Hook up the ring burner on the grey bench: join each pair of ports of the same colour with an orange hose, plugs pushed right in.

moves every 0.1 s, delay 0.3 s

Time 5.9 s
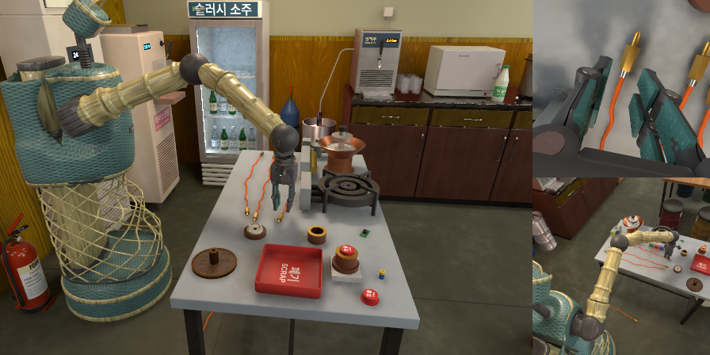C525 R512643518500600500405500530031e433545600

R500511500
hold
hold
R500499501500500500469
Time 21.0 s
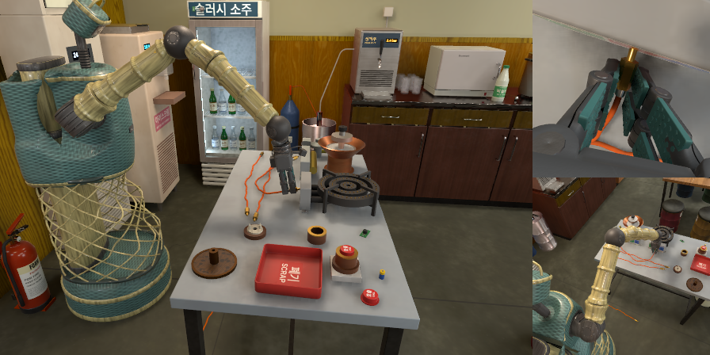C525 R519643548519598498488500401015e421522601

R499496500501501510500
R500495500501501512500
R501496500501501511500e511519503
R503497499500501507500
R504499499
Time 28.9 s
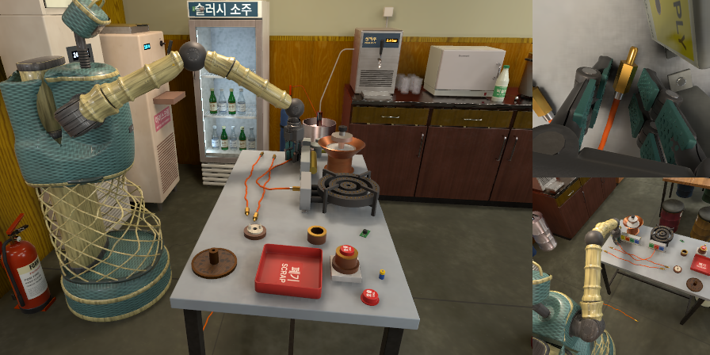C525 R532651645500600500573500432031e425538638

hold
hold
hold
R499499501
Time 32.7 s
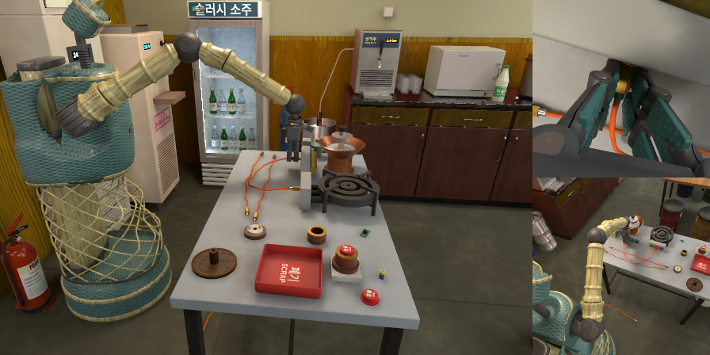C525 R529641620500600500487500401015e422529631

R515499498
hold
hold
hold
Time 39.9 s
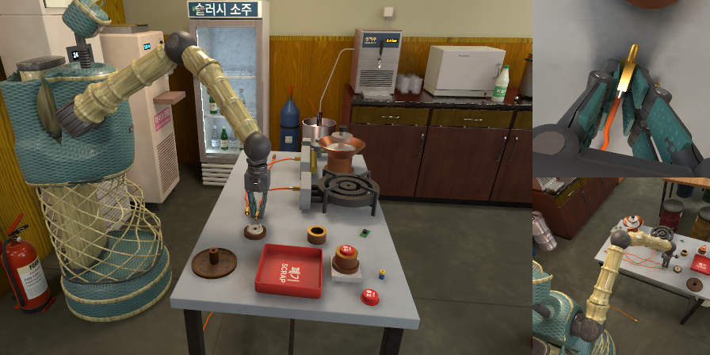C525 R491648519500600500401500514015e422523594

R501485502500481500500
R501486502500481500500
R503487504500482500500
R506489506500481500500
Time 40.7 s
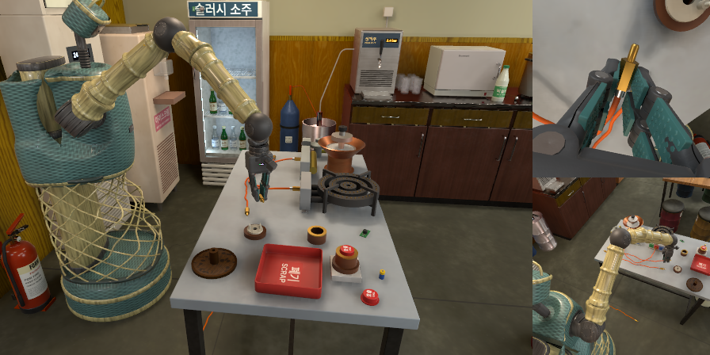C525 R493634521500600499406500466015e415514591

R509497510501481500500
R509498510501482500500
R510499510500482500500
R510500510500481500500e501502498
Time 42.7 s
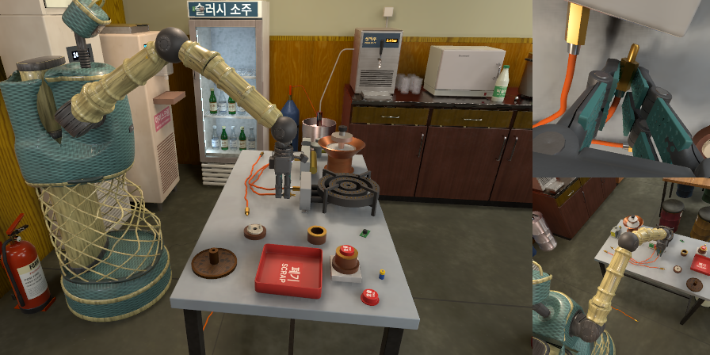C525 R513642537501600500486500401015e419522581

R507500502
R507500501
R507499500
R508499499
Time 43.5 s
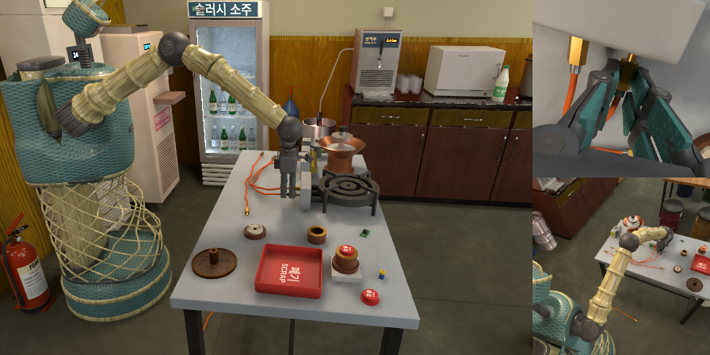C525 R518641537500600500486500401015e422527580

R514500498499500497500
R515500498
R513500498
hold
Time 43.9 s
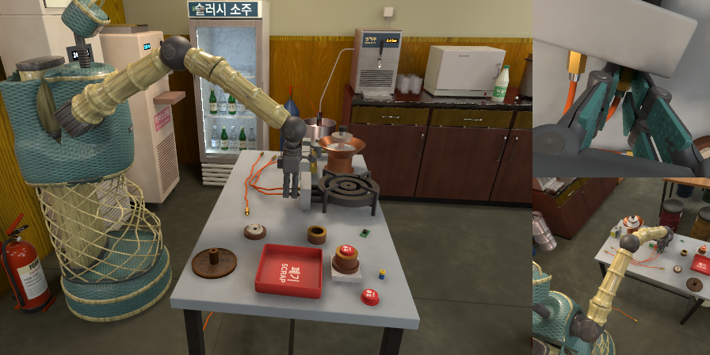C525 R520641537499600500487500401015e423529580

hold
R506500499
R502500499500500498500
R499500500
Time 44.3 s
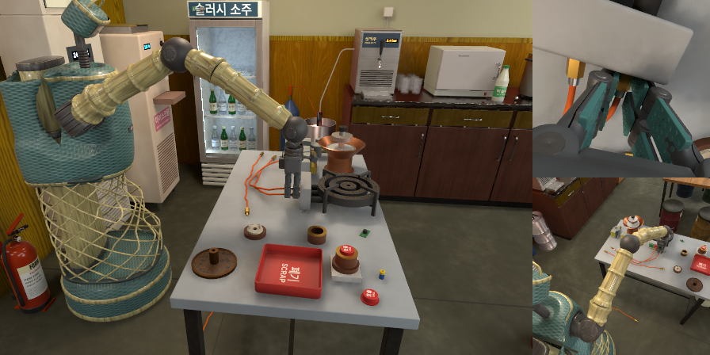C525 R521641536499600500487500401015e424530580

R498500501
R498499501500500499500
hold
R498499501
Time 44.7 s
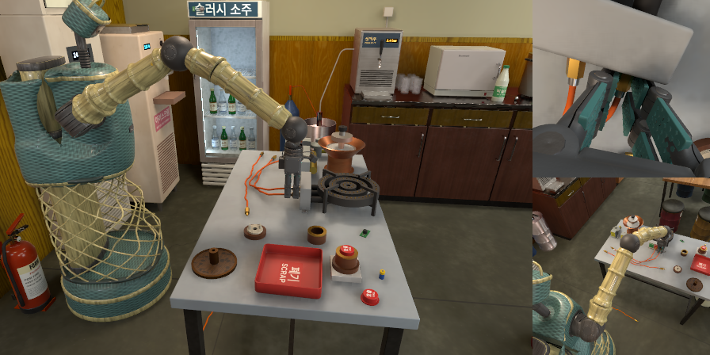C525 R521642537500600500487500401015e423529580

hold
R498499501500500500516
hold
hold
hold
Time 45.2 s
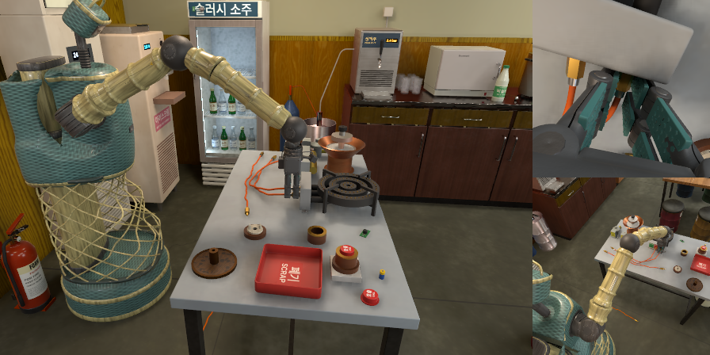C525 R521642537500600500487500401015e423528580

R499499501
R497495501
R493488503
R489481513500499500500
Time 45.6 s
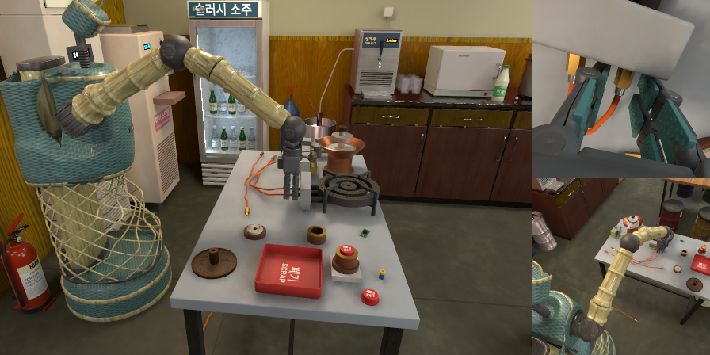C525 R520641537500600500487500401031e422528580

R487478525500497500500e487476519
R488484538499492500500
R491493546500487500500
R494498548500483501500
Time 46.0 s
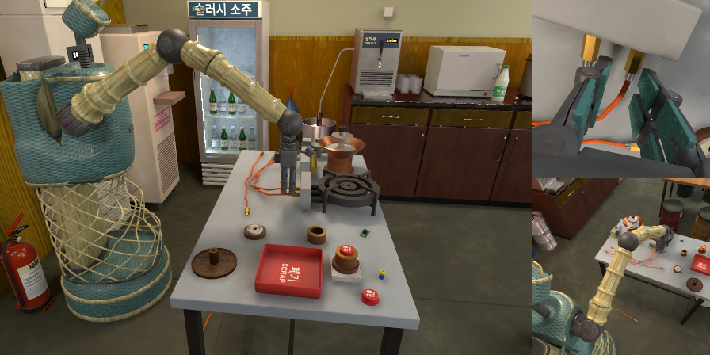C525 R517635542501600500489500401031e418520584

R495500546500482501500
R495499547500482500500
R495499547500482500500
R495500547501482500500
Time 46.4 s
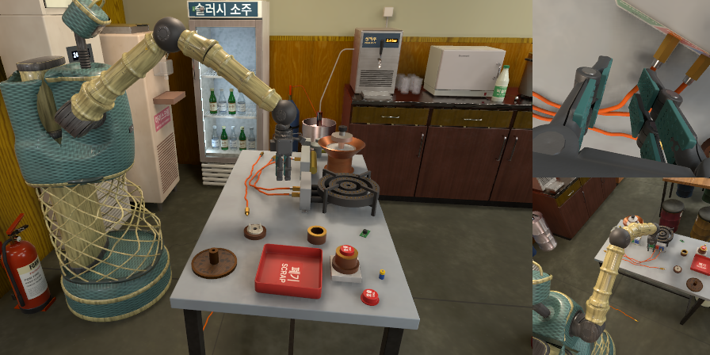C525 R514633562500600500512500401031e415514594

R495500546501482500500
R495499546500482500500e495494518
R495499546500482500500e496495519
R495500547501482501500
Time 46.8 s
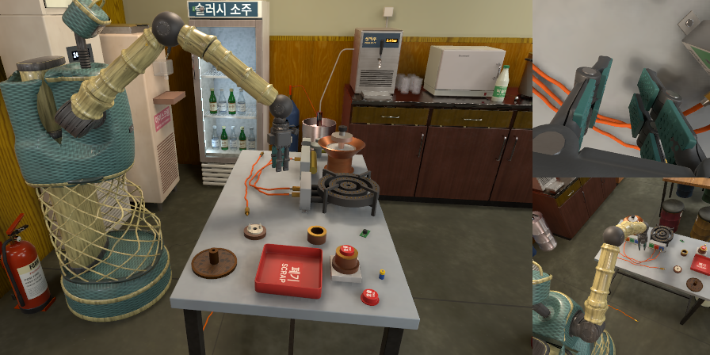C525 R513633580501600500536500407031e413510599

R495500546501482501500
R495500545500482500500
R495499546500482500500
R495499547501482500500
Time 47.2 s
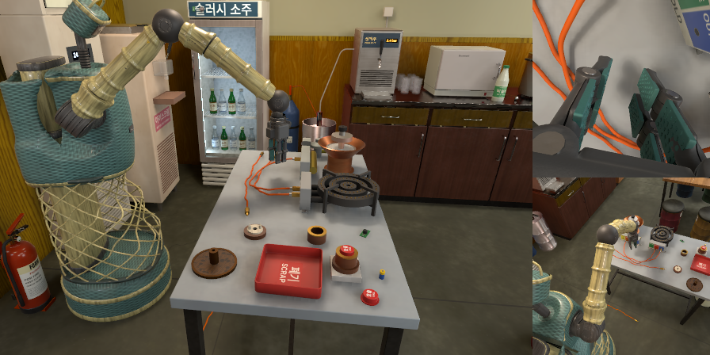C525 R511633601500600500560500420031e411508607

R495500546501482500500
R494502547500482500500
R494506547500484500500e501504520
R495515541501489500500e504509519
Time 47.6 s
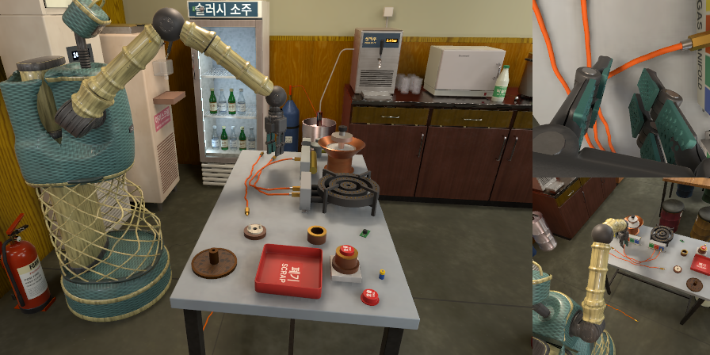C525 R509633621500600500580500440031e410507613

R497522532501493500500
R498521519
R499515509
R499507503
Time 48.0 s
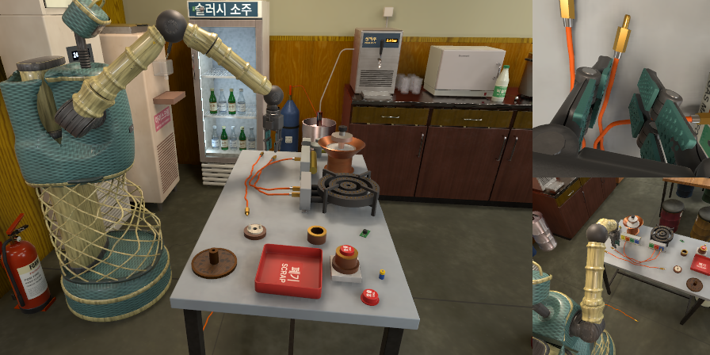C525 R508639642500600500591500459031e412511623

hold
R500500500500500500500
hold
hold
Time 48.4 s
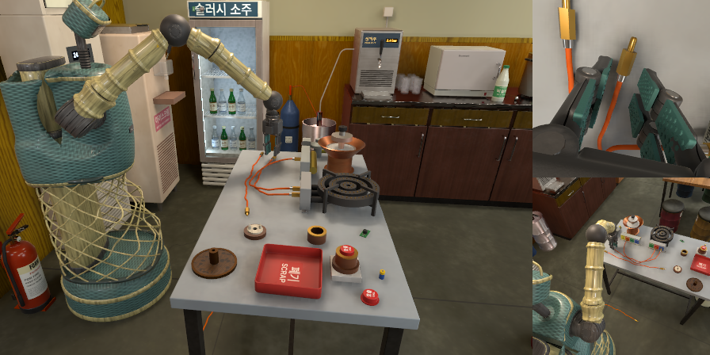C525 R507643644500600501591500459031e413513624

R500504500
R500509500
R501515501500501500500
R501518501
R500516501
R500511501
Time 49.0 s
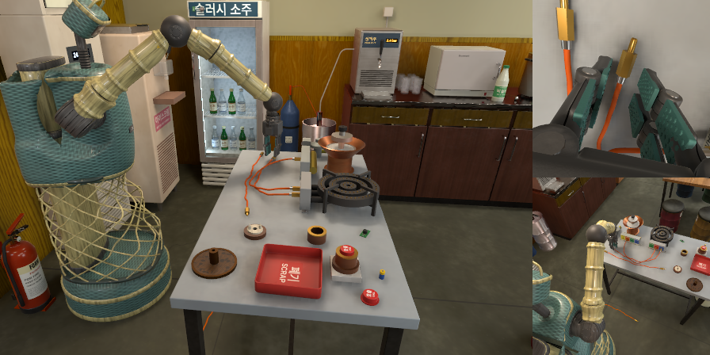C525 R508646644500600501591500459031e415515625

R500506501
hold
hold
R500502501500500500490
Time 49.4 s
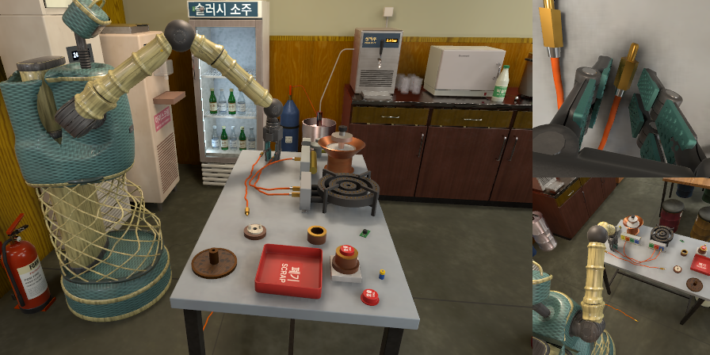C525 R508651645500600501591500458031e416518625

R500502501500500500490
R500502500501500500490
R500502500501500500479
hold
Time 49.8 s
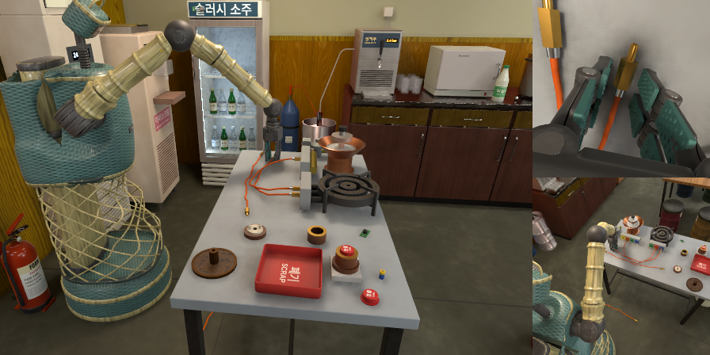C525 R508651645501600500591500458030e416518626

hold
hold
hold
R499496500
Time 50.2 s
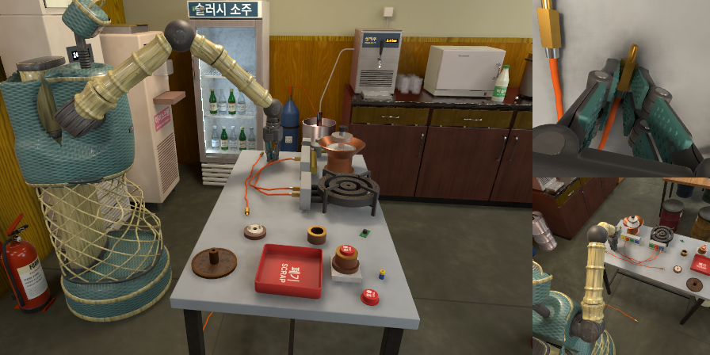C525 R508651645501600501591500458015e416518625

R499487500500501501500
R500473500500504500500
R500464500500508500500
R501465496500514500500
R502473490499518500500
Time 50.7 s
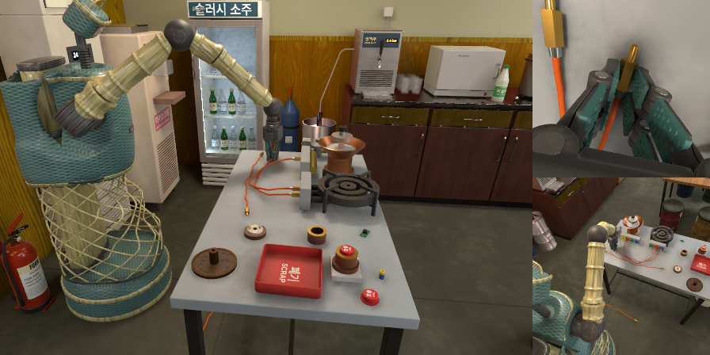C525 R508648645500600501590500457015e414515625

R504483483500518501500
R505489477500518501500
R505493475500519500500
R505495474499519500500
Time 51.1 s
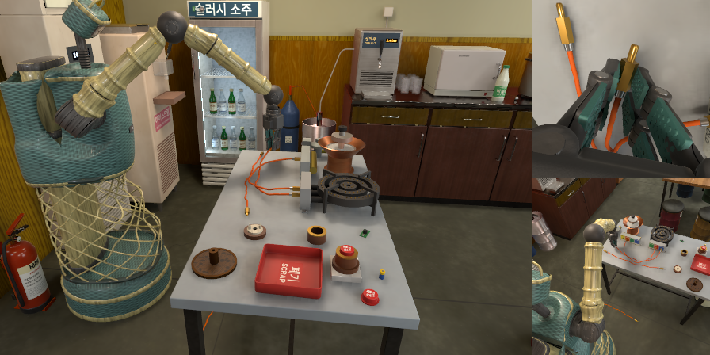C525 R508634642501600500579500438015e410509626

R505496474499519500500
R506498474500519500500e501501501
R505500474500519500500
R505500474499518500500
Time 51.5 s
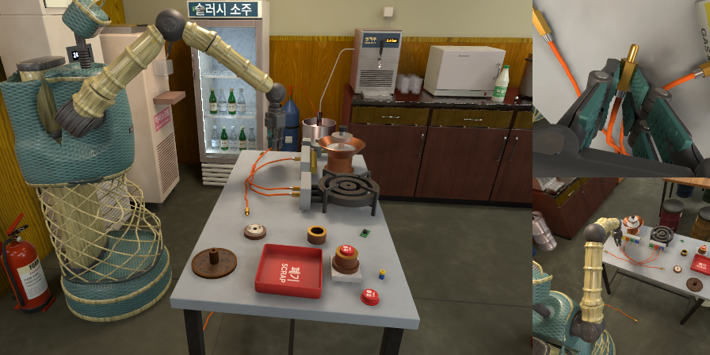C525 R510632632500600501561500421015e409508625

R505500474499518500500
R505500474499519500500
R505501474500519500500
R506501473500519500500
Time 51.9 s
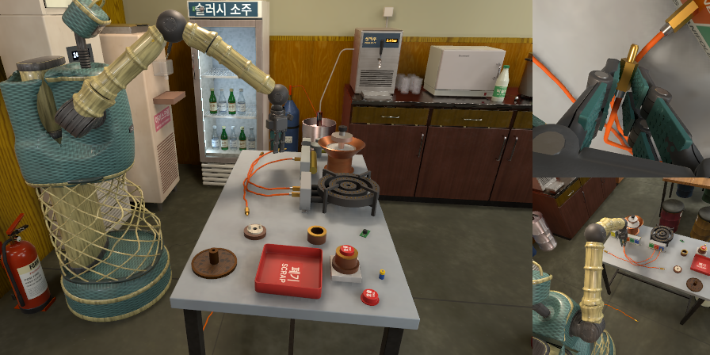C525 R513631619500600500533500405015e411510624

R506503473499519500500
R507505472499517500500
R509514476500512499500
R511522481500507499500
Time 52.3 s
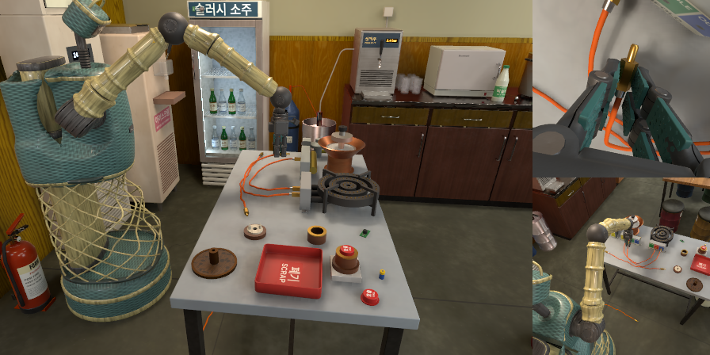C525 R515632607500600500504500400015e413512622

R510521489
R507514497499501500500
R504505500
R501501501500500500500
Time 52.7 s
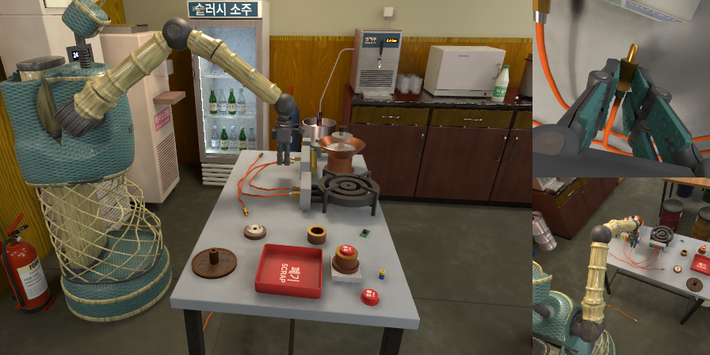C525 R519639597501600500488500401015e418519618

hold
hold
R503498502
R506498502
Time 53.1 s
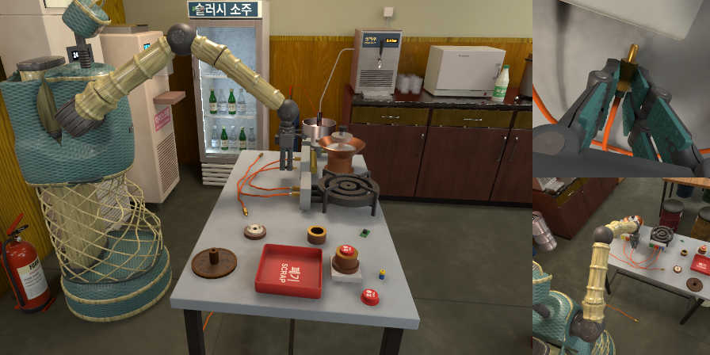C525 R520642597501600500487500401015e420520618

R507499501
R507499500
R507499500
R508500500
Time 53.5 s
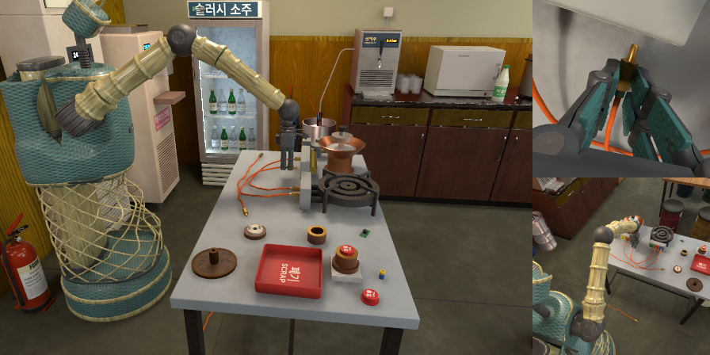C525 R522641597500600500487500401015e421522618

R509500499
R510499499500500499500
R512499499500500498500
R513499498
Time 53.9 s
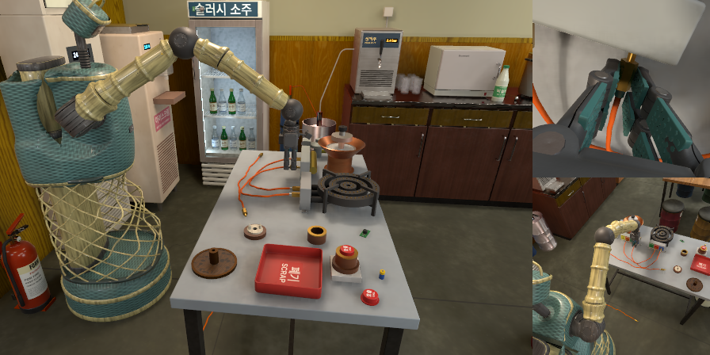C525 R525641597500600500487500401015e422524617

R514499498500500497500
R514500498
hold
R511499499
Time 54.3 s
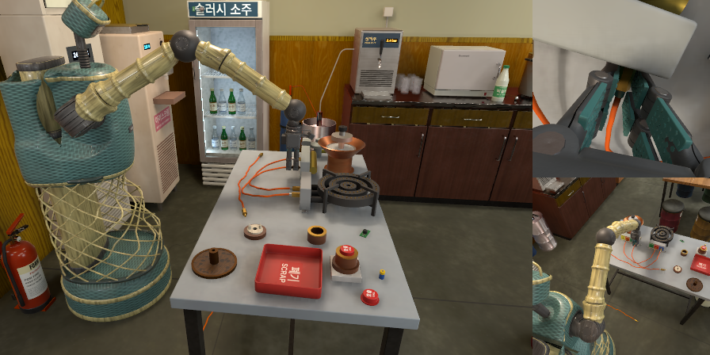C525 R527641596499600500487500401015e424527616

hold
hold
R506499499
R502499499500500498500
R499499500500500499500
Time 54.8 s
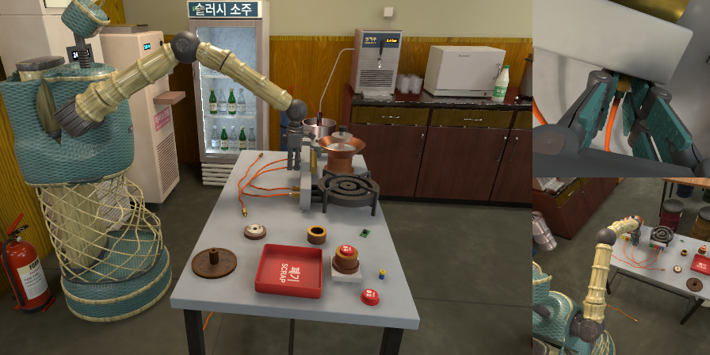C525 R528641596499600500487500401015e424528616

R497499500
R497499501
hold
hold
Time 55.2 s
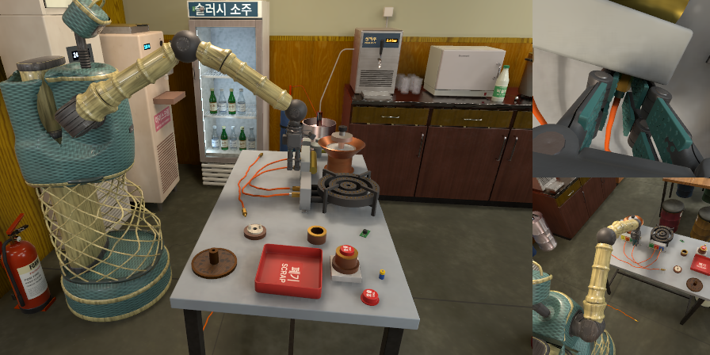C525 R528641596500600500487500401015e424526616

R497499501500500500516
Re499499505
hold
hold
hold
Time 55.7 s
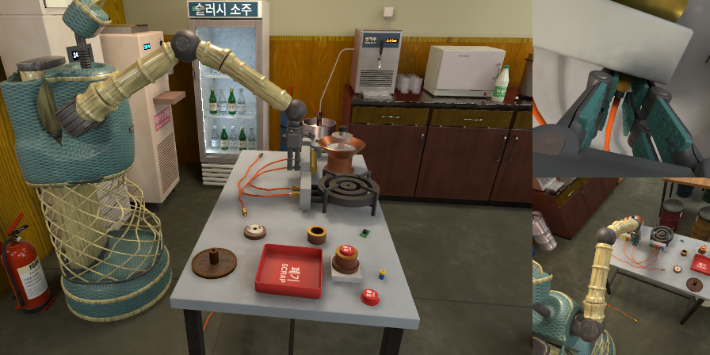C525 R528641596501600500487500401015e423526617

hold
hold
R500500500
R498497500
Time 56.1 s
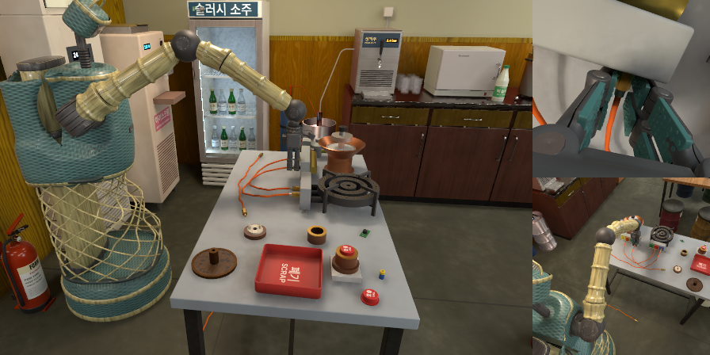C525 R527641596501600500487500401025e423526617

R495491500
R490485505500498500500
R483481514500495500500
R480482520500491500500
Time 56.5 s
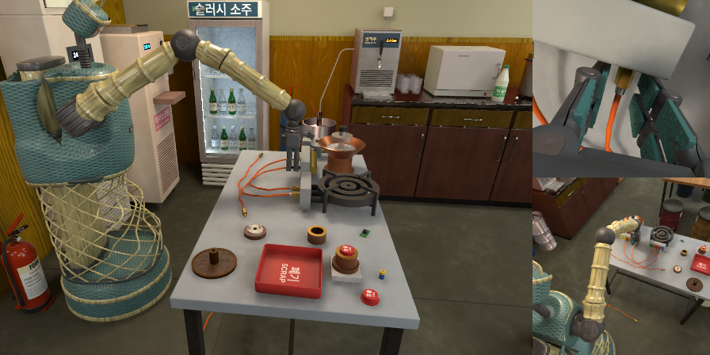C525 R527640597501600500487500401031e422524617

R482488523500486500500
R485495523500483500500
R486500523500482501500
R487499522500482501500
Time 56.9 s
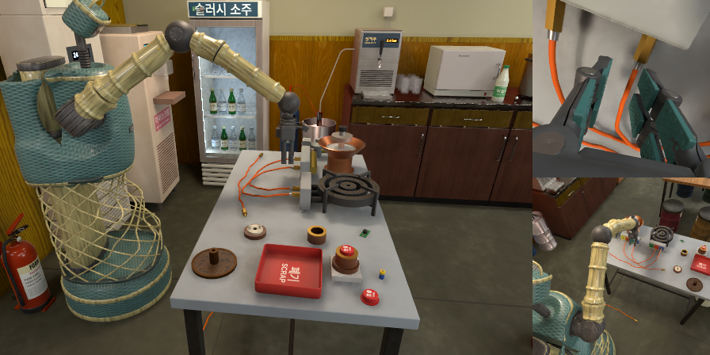C525 R520634602501600500495500400031e417517620

R487499523500482500500
R487500523500482500500
R487500523500482500500
R487500522500482500500
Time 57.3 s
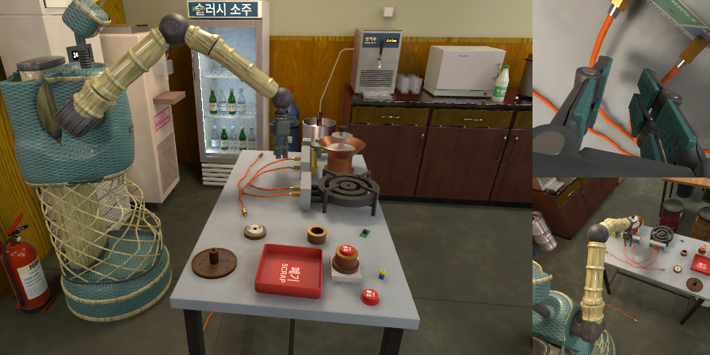C525 R514633613501600500525500403031e412510622

R487499522500482500500
R486499522500483500500
R487500523501482501500
R487500523501482501500e494495502
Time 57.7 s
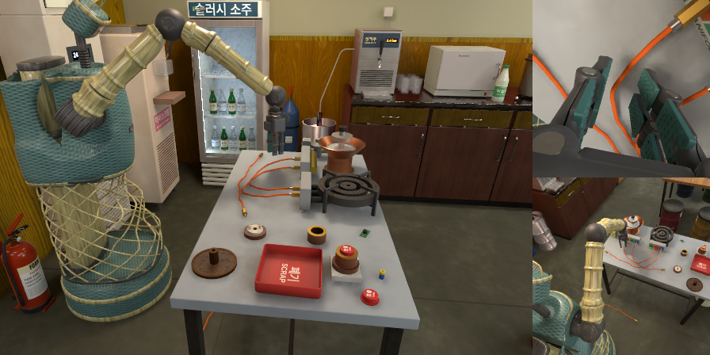C525 R508633623501600500550499414031e408506623

R487500522500482500500
R486500523500482500500
R487500523500483500500
R488502522500483500500
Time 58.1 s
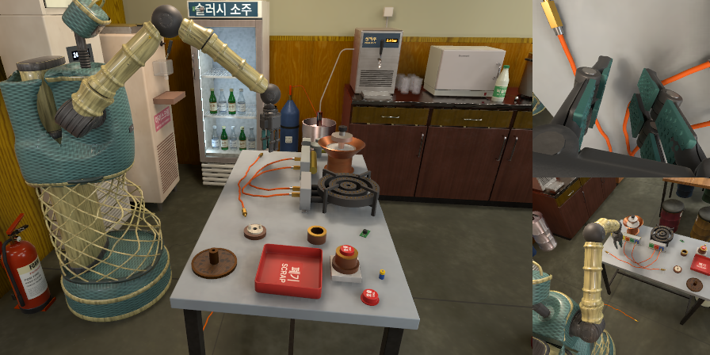C525 R503633633500600500572500431031e405504625

R487504522500482500500
R487509522501483501500
R487518521501486501500
R490522517500491500500
